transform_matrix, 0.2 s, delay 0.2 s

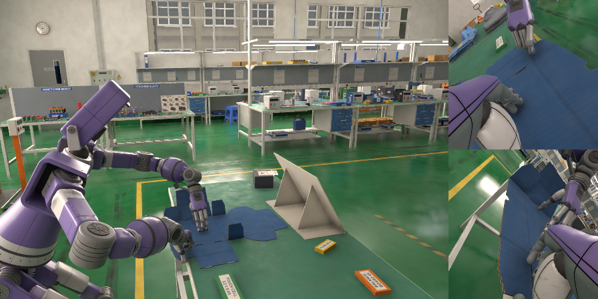R 469 -175 0, 29 5 -96, 27 95 13, 30, tips 16 16 107, 16 78 108, 6 43 74, -10 40 66. L 550 40 16, 2 -4 -100, -5 100 -4, 96, tips 14 11 123, 21 -105 124, 5 -99 126, -12 -107 121. Base. Camera 332 -1288 691, 25 94 -24, 97 -26 -2
right matrix: -0.919 0.268 0.288 0.469 0.295 0.954 0.052 -0.175 -0.261 0.133 -0.956 0.000; gripper: 0.030; thumb: 0.016 0.016 0.107; index: 0.016 0.078 0.108; middle: 0.006 0.043 0.074; ring: -0.010 0.040 0.066
left matrix: -0.999 -0.049 0.021 0.550 -0.050 0.998 -0.038 0.040 -0.020 -0.039 -0.999 0.016; gripper: 0.096; thumb: 0.014 0.011 0.123; index: 0.021 -0.105 0.124; middle: 0.005 -0.099 0.126; ring: -0.012 -0.107 0.121
base: 0.000 0.000 0.000

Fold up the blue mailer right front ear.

right matrix: -0.920 0.269 0.286 0.471 0.295 0.954 0.053 -0.170 -0.259 0.133 -0.957 -0.001; index: 0.016 0.077 0.107
left matrix: -0.999 -0.040 0.000 0.547 -0.040 0.999 0.000 0.044 0.000 0.000 -1.000 -0.001; gripper: 0.082; thumb: 0.013 0.007 0.123; middle: 0.006 -0.094 0.128; ring: -0.013 -0.106 0.122
